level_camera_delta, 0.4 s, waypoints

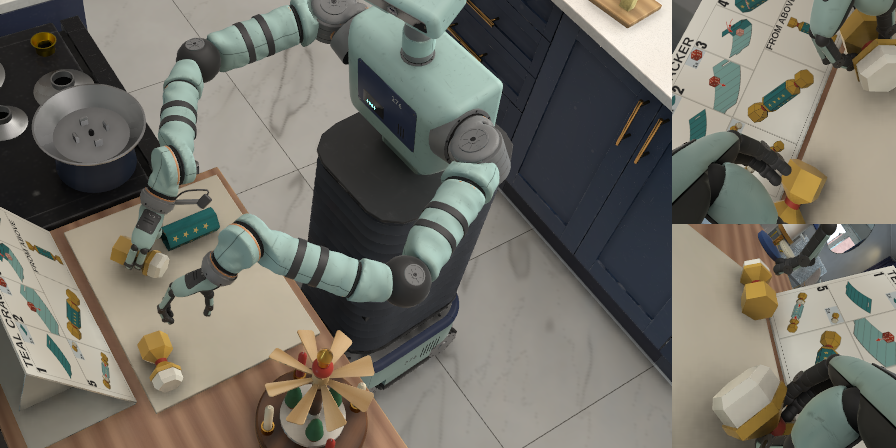R -228 1375 912, -22 98 -3, -33 -10 -94, 20, tips 13 22 104, 18 54 105, 4 56 105. L -121 1332 773, 1 98 -20, 98 3 21, 52, tips 12 -7 104, 18 -71 105, 3 -72 105. Base. Camera 1433, 9 80 60, 99 -11 0

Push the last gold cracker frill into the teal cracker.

R492501520500434500485t501512497i500493498m500495498 L460520442501478506499t500500500i500500500m500500500 B500500500
